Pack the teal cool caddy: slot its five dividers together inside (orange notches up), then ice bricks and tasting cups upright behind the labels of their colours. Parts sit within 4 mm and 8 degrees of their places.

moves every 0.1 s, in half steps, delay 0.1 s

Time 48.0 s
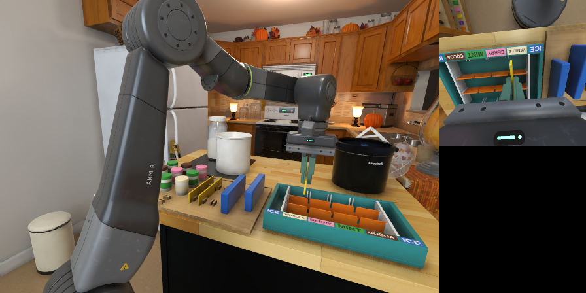C512 R562552381500600500409500540003e481476341

R599502455
R596510456
R586520461
R559534473
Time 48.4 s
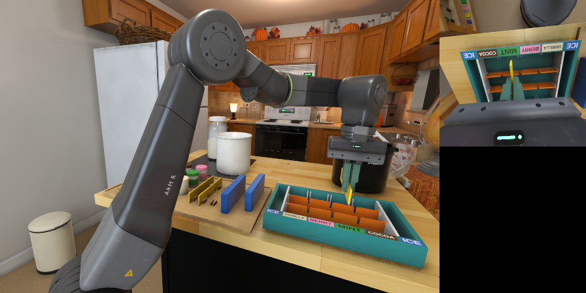C512 R584555372500600500409500541003e496483343

R530542485
R509536495
R498524499
R497516500
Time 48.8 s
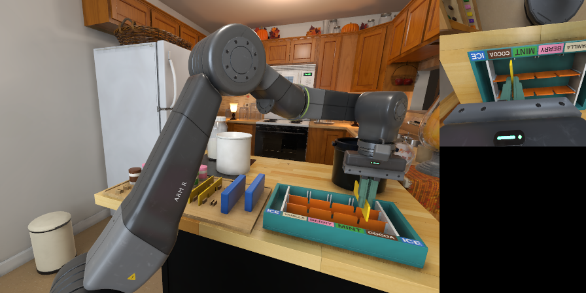C512 R588563370500600500409500541003e501485344

R497512500
R497508500
hold
hold
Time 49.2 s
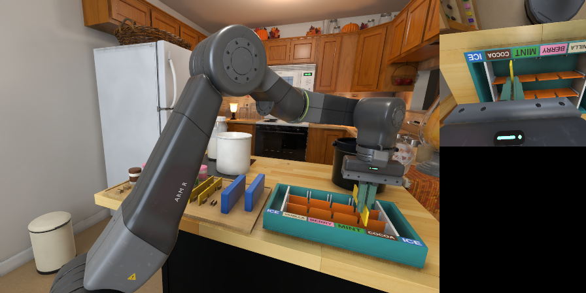C512 R588565370501600500409500541003e501485344

hold
hold
hold
R497496500
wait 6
R497500500
R494502501
